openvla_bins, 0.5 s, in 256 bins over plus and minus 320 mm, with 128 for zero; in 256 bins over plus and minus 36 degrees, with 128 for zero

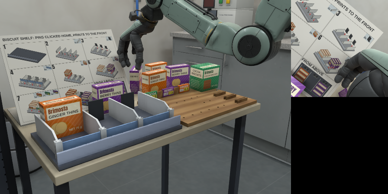R -51 -122 1029, -1 95 30, -64 -23 74, 53, tips 20 20 148, 31 92 150, 8 93 150, -14 48 80. Base. Camera 1151, -1 -95 -31

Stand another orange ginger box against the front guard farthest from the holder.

147 117 179 128 124 124 117 128 128 128 128 128 128 128 128 128 128 128 128 128 128 128
